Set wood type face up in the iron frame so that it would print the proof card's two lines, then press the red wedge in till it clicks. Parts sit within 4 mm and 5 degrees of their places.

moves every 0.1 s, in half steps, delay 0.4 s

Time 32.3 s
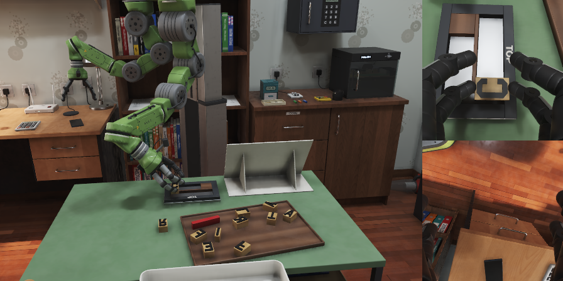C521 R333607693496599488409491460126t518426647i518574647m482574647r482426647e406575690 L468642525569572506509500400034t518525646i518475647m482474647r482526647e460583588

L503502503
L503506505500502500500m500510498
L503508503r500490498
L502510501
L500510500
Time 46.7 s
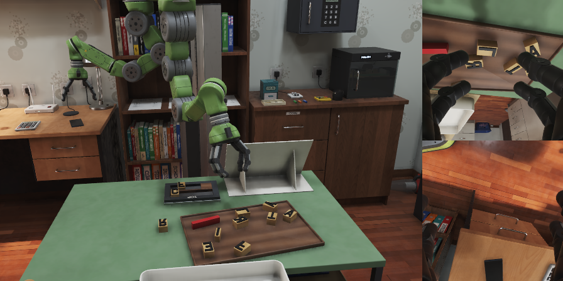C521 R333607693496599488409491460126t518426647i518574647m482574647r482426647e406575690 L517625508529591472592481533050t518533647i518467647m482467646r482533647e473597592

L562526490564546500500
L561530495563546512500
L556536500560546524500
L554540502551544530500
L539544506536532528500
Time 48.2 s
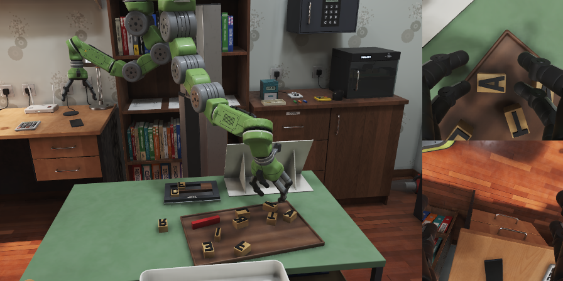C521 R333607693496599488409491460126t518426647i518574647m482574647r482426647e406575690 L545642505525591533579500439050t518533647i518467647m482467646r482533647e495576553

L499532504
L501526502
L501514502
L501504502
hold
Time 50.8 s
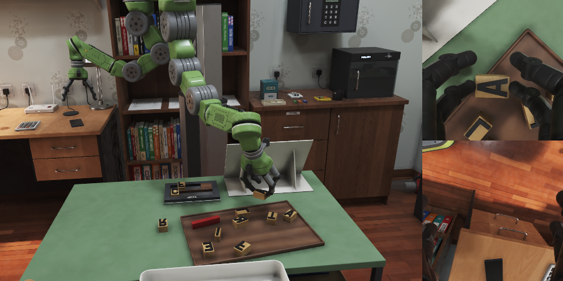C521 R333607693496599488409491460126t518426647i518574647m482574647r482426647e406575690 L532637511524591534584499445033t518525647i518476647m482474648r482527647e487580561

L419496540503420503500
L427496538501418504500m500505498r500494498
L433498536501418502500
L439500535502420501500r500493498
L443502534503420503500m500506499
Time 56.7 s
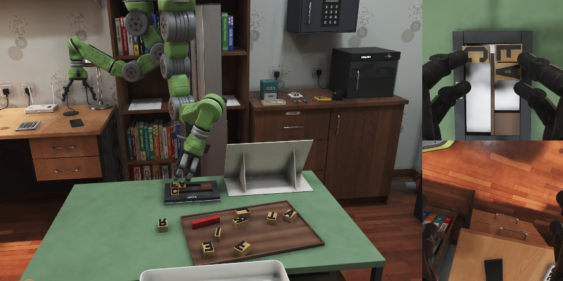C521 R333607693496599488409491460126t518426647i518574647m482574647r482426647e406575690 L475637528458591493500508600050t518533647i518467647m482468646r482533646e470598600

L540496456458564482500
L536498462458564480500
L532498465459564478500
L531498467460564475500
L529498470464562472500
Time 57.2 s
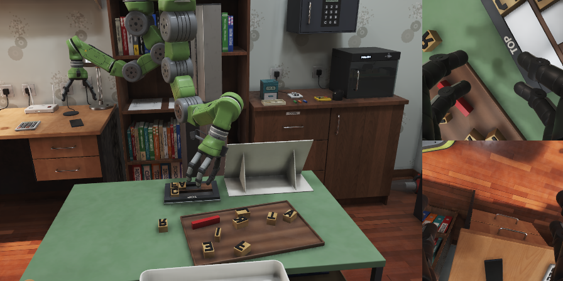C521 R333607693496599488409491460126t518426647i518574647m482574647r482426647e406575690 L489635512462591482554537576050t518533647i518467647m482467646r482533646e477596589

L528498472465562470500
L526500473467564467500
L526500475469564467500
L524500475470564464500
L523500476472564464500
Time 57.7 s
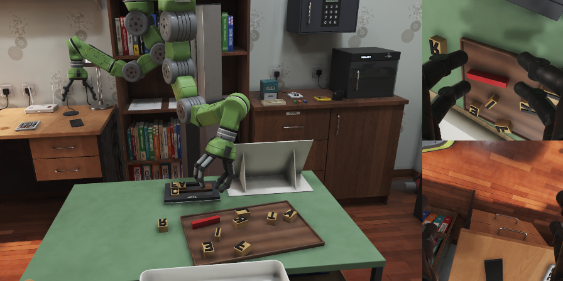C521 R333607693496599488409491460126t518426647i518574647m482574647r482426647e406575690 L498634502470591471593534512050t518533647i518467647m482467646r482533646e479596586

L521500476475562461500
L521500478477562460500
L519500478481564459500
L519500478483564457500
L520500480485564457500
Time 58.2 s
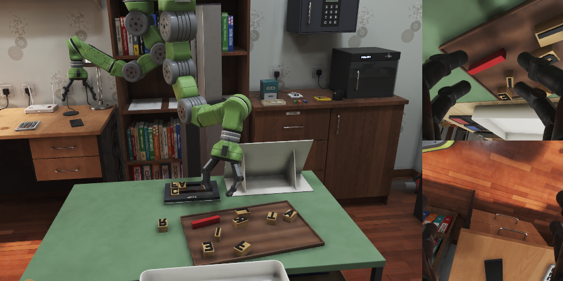C521 R333607693496599488409491460126t518426647i518574647m482574647r482426647e406575690 L504635495481591463588499452050t518533647i518467647m482467646r482533646e480596584

L518502481489564457500
L518502481491562457500
L518502481492562454500
L518502481496564453500
L516502481501564454500
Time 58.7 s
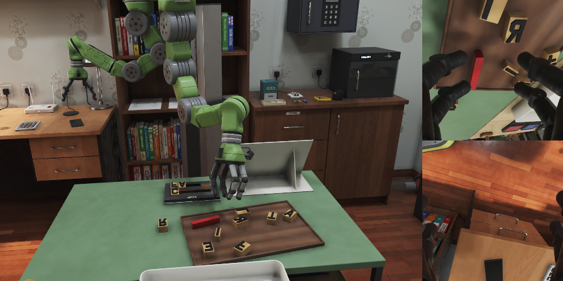C521 R333607693496599488409491460126t518426647i518574647m482574647r482426647e406575690 L509635490491591459546467417050t518533647i518467647m482467646r482533646e480595582

L516504481503564456500
L516504481503564456500
L516504483507564455500
L516504483509564456500
L516506483512562458500
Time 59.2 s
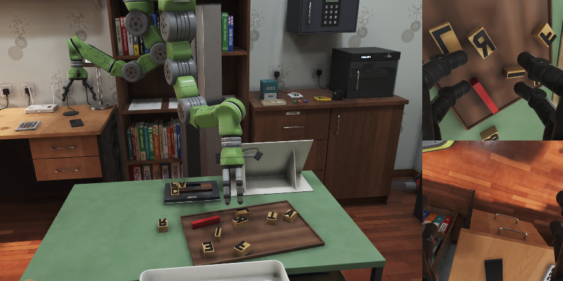C521 R333607693496599488409491460126t518426647i518574647m482574647r482426647e406575690 L514636484505591459478461411050t518533647i518467647m482467646r482533646e480594579

L514510484515560461500
L511512487514550467500
L509520494508534477500
L503520497505518486500
L502512499
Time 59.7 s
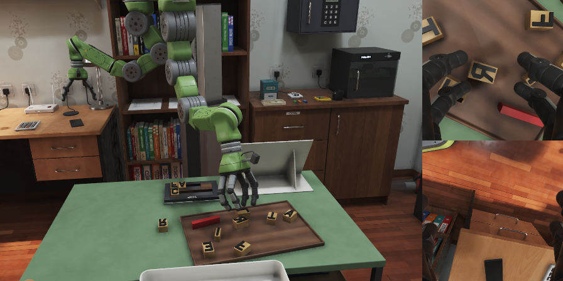C521 R333607693496599488409491460126t518426647i518574647m482574647r482426647e406575690 L518638479517591462423488438050t518533647i518467647m482467646r482533646e480592574

hold
hold
hold
L499512504
L499526504
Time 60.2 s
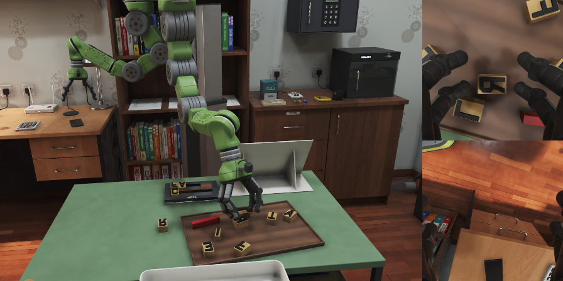C521 R333607693496599488409491460126t518426647i518574647m482574647r482426647e406575690 L520642478521591463413500451050t518533647i518467647m482467646r482533646e480592573

L499534504
L501526502
L499516502
hold
hold
hold
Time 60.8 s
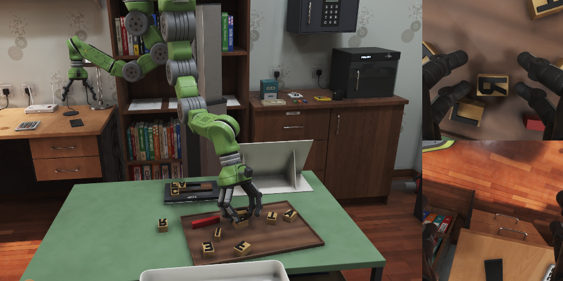C521 R333607693496599488409491460126t518426647i518574647m482574647r482426647e406575690 L519648478521591463413500451050t518533647i518467647m482467646r482533646e480593574

hold
Lt500497500i500503500m500503500r500498500
Lt500495500i500505500m500505500r500495500
Lt500494500i500505500
Lt500494500i500506500m500505500r500495500
Li500505500m500504500r500495500
Lt500496499i500506499m500505499r500495499
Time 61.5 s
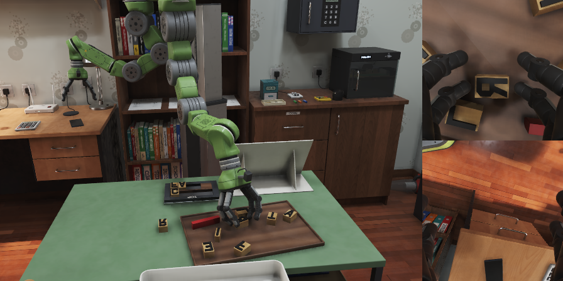C521 R333607693496599488409491460126t518426647i518574647m482574647r482426647e406575690 L519649478521591463413500451046t518530647i518469647m482469646r482532646e480594574

Lt500491497i500513496m500513497r500487497
Lt500501500i500501500m500502500r500497500
L501496502t500503501i500497501
L501478502m500502500
L499460502500496500500r500496500
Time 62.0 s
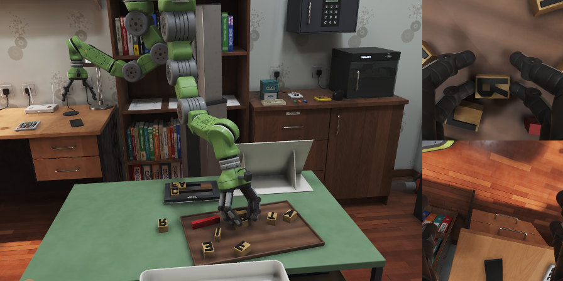C521 R333607693496599488409491460126t518426647i518574647m482574647r482426647e406575690 L519649478521591463413500451032t518524646i518476647m482474646r482527646e480594574

L490454511500474500500i500499500m500503500
L480458520501448502500m500504500
L472468528501430502500r500496499
L468478529500420500500m500505499r500495499
L467486531502416499500
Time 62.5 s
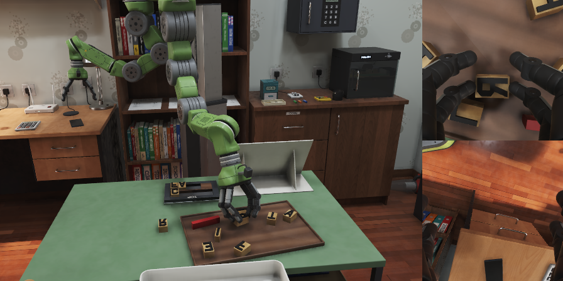C521 R333607693496599488409491460126t518426647i518574647m482574647r482426647e406575690 L519643479523591465416500445033t518525647i518475647m482473647r482527647e479593574

L468486529502416499500
L468490529500416500500m500505499
L470492528500416500500m500506498r500494498
L471492530502416501500
L471492530502416501500
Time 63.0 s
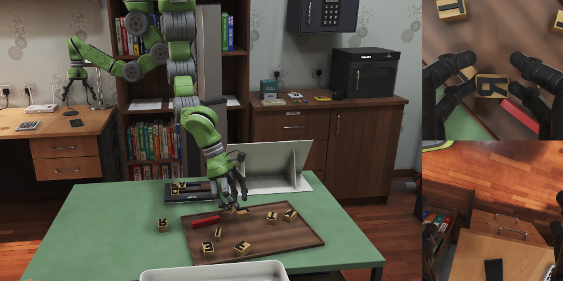C521 R333607693496599488409491460126t518426647i518574647m482574647r482426647e406575690 L511637487540591487470500404034t518525647i518475647m482474647r482526647e474591570

L471492530502416499500m500506498
L473494530502416499500m500507498r500494499
L473496530501416502500r500493499
L473496532501416502500
L473496532501416502500
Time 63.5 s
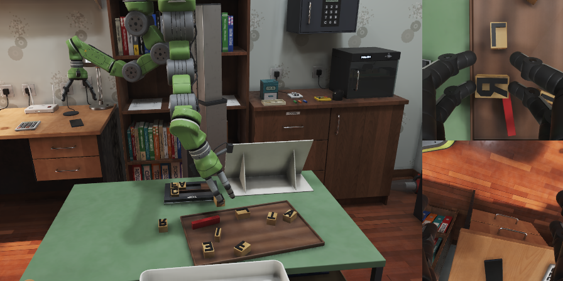C521 R333607693496599488409491460126t518426647i518574647m482574647r482426647e406575690 L504635494539591515536499407034t518525647i518475647m482474647r482526647e473585561

L474496534502416501500m500507498r500492498
L474496534502416501500m500508498
L474496536501416502500
L474498536501416502500
L474498536501416502500r500491498
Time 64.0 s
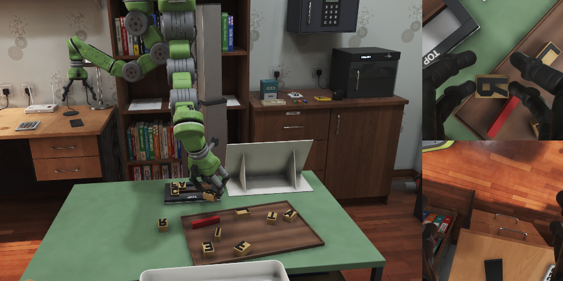C521 R333607693496599488409491460126t518426647i518574647m482574647r482426647e406575690 L496635502519591537590499456034t518525647i518475647m482474647r482526647e475578555

L476498535501418502500
Re500502500 L474500536502418501500m500509498r500491497e507500550
L475502538502418501500
L475502538501416502500
L473506538501416502500r500491497
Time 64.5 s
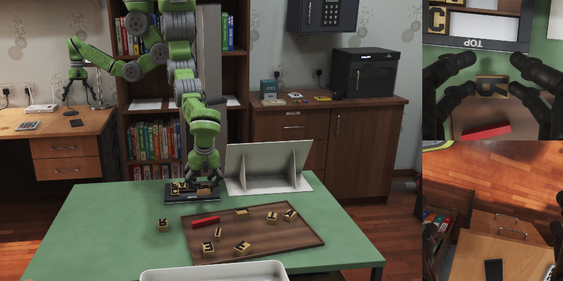C521 R333607693496599488409491460126t518426647i518574647m482574647r482426647e406575690 L488634511488591539595500530034t518525647i518475647m482474646r482526647e479574562

L470506537501418502500
L472508536502418501500r500490498
L474510536501420502500m500510498
L477518529500434500500r500490498
L483526521500450500500
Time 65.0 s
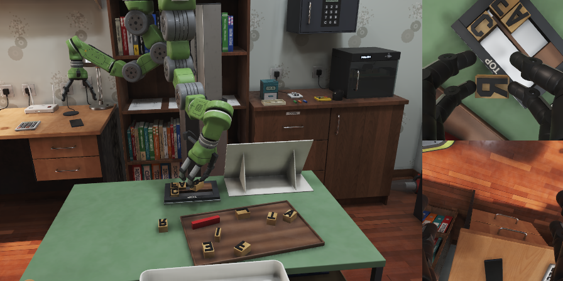C521 R333607693496599488409491460126t518426647i518574647m482574647r482426647e406575690 L480635519463591520549501587034t518525647i518475647m482474647r482526646e477585581

L490532511501472502500m500511498
L497532505
L501520502
L502506499
L502500499m500511497r500489497
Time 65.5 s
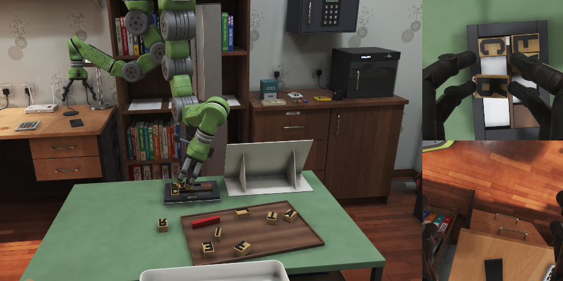C521 R333607693496599488409491460126t518426647i518574647m482574647r482426647e406575690 L474641526458591496492501600034t518525647i518475647m482474647r482526647e471599598

hold
Lm500512497
hold
L499500502500498500500
L499504502500496500500r500488497
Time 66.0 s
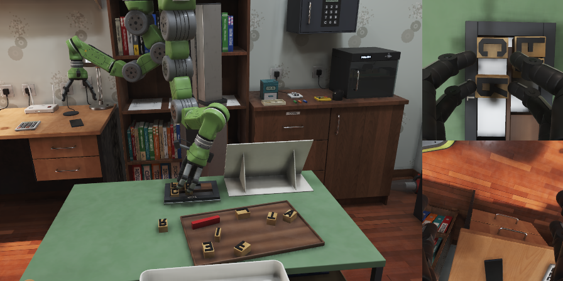C521 R333607693496599488409491460126t518426647i518574647m482574647r482426647e406575690 L474644526457590496492500600034t518525647i518475647m482474647r482526647e471600598

L498508501
L500508500
L500510500m500513496
L501512502
L501512502
Lr500487497
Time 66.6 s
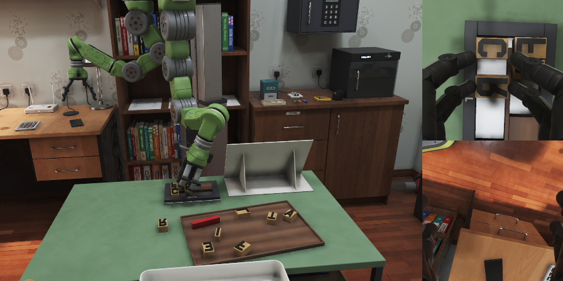C521 R333607693496599488409491460126t518426647i518574647m482574647r482426647e406575690 L473645526457590495490500599034t518525647i518475647m482474647r482526647e471600599

L501502502
hold
hold
Lt500504500i500496500m500509497r500491498
Lt500508500i500492500m500504497r500497498
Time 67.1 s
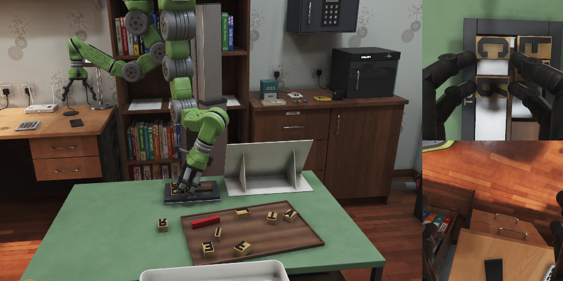C521 R333607693496599488409491460126t518426647i518574647m482574647r482426647e406575690 L473647526458590495490500600034t518525647i518475647m482474647r482526647e471600599

Lm500502497r500498498
Lm500502498r500499499
Lm500501499r500500499
Li500499500m500499500r500501500
Lr500502500
Lm500498500r500503500
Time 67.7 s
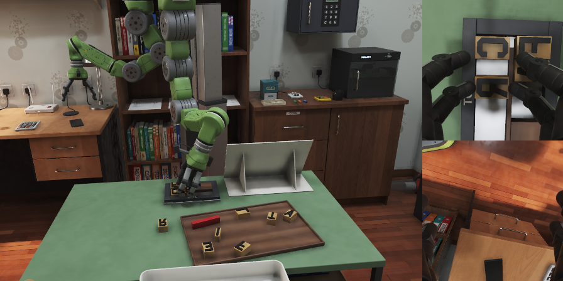C521 R333607693496599488409491460126t518426647i518574647m482574647r482426647e406575690 L473648526457590496490500600049t518533647i518468647m482473645r482526646e471600599

L501492502m500497501r500505501
L500478500m500496502
L511462493m500496502
L534454479498502499500m500497501r500502500
L560456462496508499500
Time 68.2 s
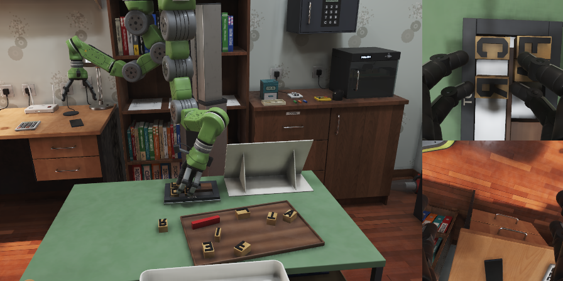C521 R333607693496599488409491460126t518426647i518574647m482574647r482426647e406575690 L473647526457590495490500599050t518533647i518467647m482470645r482530646e471600599

L583468447489516499500
L597476437481526497500
L606484437469540494500
L603488442460550490500
L595492451455558485500
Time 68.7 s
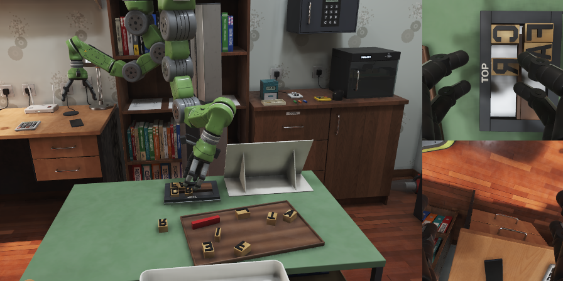C521 R333607693496599488409491460126t518426647i518574647m482574647r482426647e406575690 L484637519458590494496504600050t518533647i518467647m482467647r482533646e476597589

L584492457453562479500
L573494464454564475500
L565496471456564472500
L557500475457564470500
L554500478458564466500
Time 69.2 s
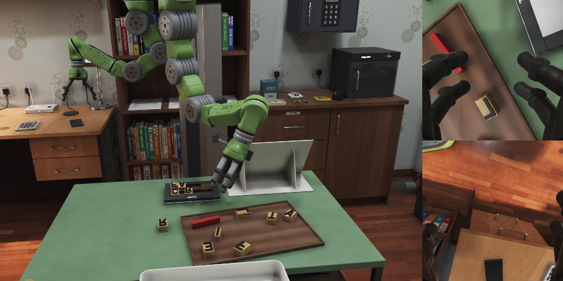C521 R333607693496599488409491460126t518426647i518574647m482574647r482426647e406575690 L510635504461590482541534584050t518533647i518467647m482467647r482533646e489592576

L548498479461564463500
L545498482467564459500
L541500483470564458500
L540500486472562456500
L538500486476562455500
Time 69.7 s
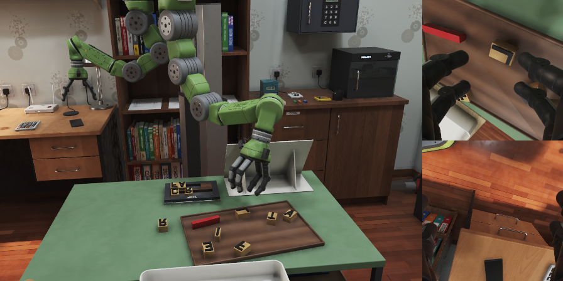C521 R333607693496599488409491460126t518426647i518574647m482574647r482426647e406575690 L527634496473591467590536525050t518533647i518467647m482467647r482533646e494590574

L536500488482564453500
L534500489485564452500
L532502489487564450500
L530502490491564451500
L531502492497562449500
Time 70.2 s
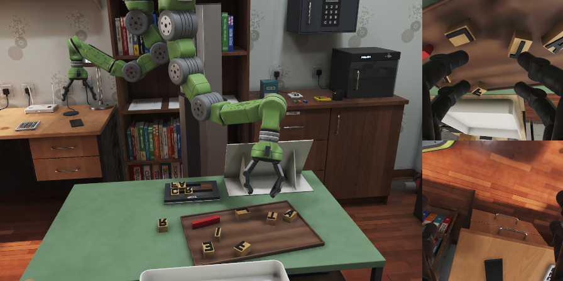C521 R333607693496599488409491460126t518426647i518574647m482574647r482426647e406575690 L537635492488591460593496464050t518533647i518467647m482467647r482533646e495590574

L529500492501562448500
L527502493503564450500
L527502493508564450500
L528504495512564451500
L525504493516564452500
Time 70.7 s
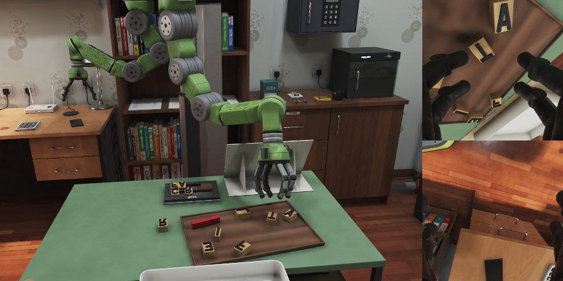C521 R333607693496599488409491460126t518426647i518574647m482574647r482426647e406575690 L545635489504591458555463425050t518533647i518467647m482467647r482533646e494590574

L525504493521564455500
L524506496524562457500
L524506496526562458500
L522508496529560461500
L520512497527552468500
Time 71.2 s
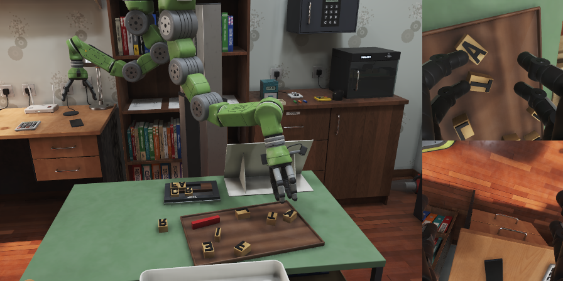C521 R333607693496599488409491460126t518426647i518574647m482574647r482426647e406575690 L553637487520591463487465407050t518533647i518467647m482467647r482533646e494589571

L514520498519536478500
L506522500512522489500
hold
L499502502499502498500
hold
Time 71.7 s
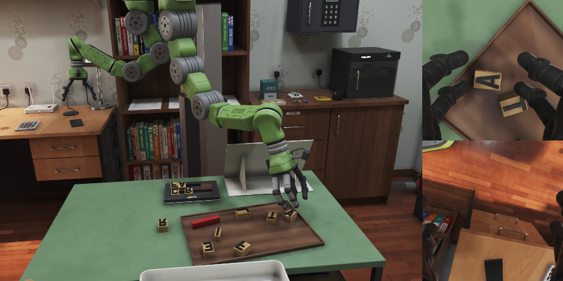C521 R333607693496599488409491460126t518426647i518574647m482574647r482426647e406575690 L559641486532591473437499423050t518533647i518467647m482467647r482533646e495587567

hold
L498512501e499516498
L498526501e499516498
L499532502
L501524502
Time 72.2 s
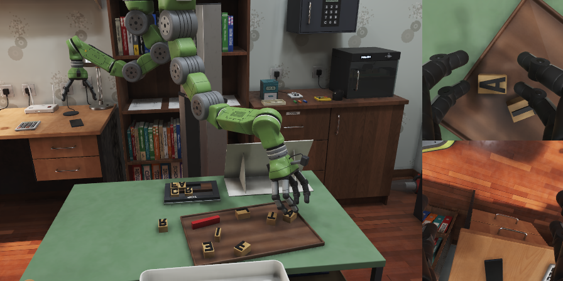C521 R333607693496599488409491460126t518426647i518574647m482574647r482426647e406575690 L559642486532591472435500424050t518533647i518467647m482467647r482533646e494587567

L499520504
hold
hold
hold
Lt500495500i500505500m500505500r500495500
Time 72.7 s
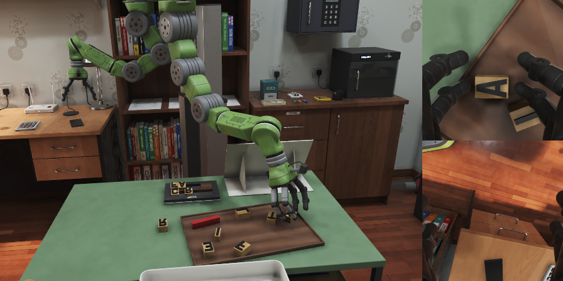C521 R333606693496599488409491460126t518426647i518574647m482574647r482426647e406575690 L558649486532591473435500424050t518533647i518467647m482467647r482533646e494589567

hold
Lt500495500i500505500m500505500
Lt500495500i500505500m500505500r500495500
Lt500497499i500504499m500505499
Lt500488497i500517495m500517495r500484496
Lt500481493i500527490m500528489r500473490
Lt500484495i500522492m500525491r500475491
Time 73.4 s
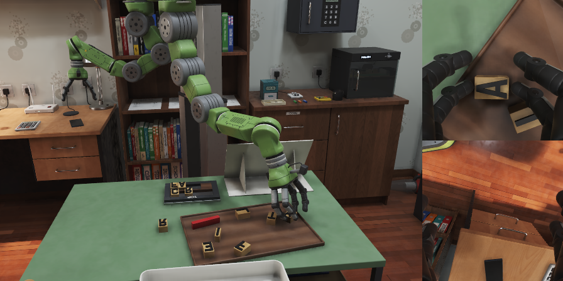C521 R333607693496599488409491460126t518426647i518574647m482574647r482426647e406575690 L558649486532591472435500424038t518527647i518473647m482472647r482528646e494589567

Lt500509503i500489504m500500501r500499501
Lr500499501
L501486502
L501468502r500497500
L491456504500486500500r500496499
